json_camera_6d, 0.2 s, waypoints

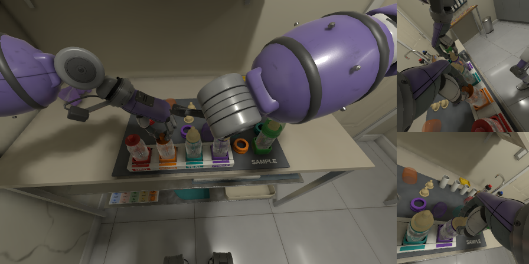R 73 -1 418, 3 59 81, 39 -75 53, 22, tips 15 28 124, 24 65 125, 6 65 125, -10 43 56. L -105 8 418, 0 60 80, -100 5 -3, 10, tips 15 -35 124, 24 -62 126, 6 -57 125, -10 -43 56. Base. Head -3 53. Camera 487, 0 -61 -80
{"right": {"position": [0.073, -0.001, 0.418], "rotation": [-0.921, -0.296, 0.252, 0.387, -0.754, 0.530], "gripper": 0.022, "thumb": [0.015, 0.028, 0.124], "index": [0.024, 0.065, 0.125], "middle": [0.006, 0.065, 0.125], "ring": [-0.010, 0.043, 0.056]}, "left": {"position": [-0.105, 0.008, 0.418], "rotation": [0.063, 0.797, -0.600, -0.998, 0.053, -0.035], "gripper": 0.010, "thumb": [0.015, -0.035, 0.124], "index": [0.024, -0.062, 0.126], "middle": [0.006, -0.057, 0.125], "ring": [-0.010, -0.043, 0.056]}, "base": [0.000, 0.000, 0.000], "head": [-0.048, 0.920]}

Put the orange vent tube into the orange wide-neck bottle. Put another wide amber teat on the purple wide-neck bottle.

{"right": {"position": [0.073, -0.001, 0.419], "rotation": [-0.928, -0.284, 0.243, 0.372, -0.759, 0.534], "gripper": 0.023, "thumb": [0.015, 0.027, 0.124], "index": [0.024, 0.066, 0.125], "middle": [0.006, 0.066, 0.125], "ring": [-0.010, 0.042, 0.057]}, "left": {"position": [-0.105, 0.005, 0.415], "rotation": [0.061, 0.795, -0.604, -0.998, 0.050, -0.035], "gripper": 0.009, "thumb": [0.015, -0.035, 0.124], "index": [0.024, -0.062, 0.125], "middle": [0.006, -0.058, 0.124], "ring": [-0.010, -0.042, 0.056]}, "base": [0.000, -0.001, 0.000], "head": [-0.048, 0.919]}
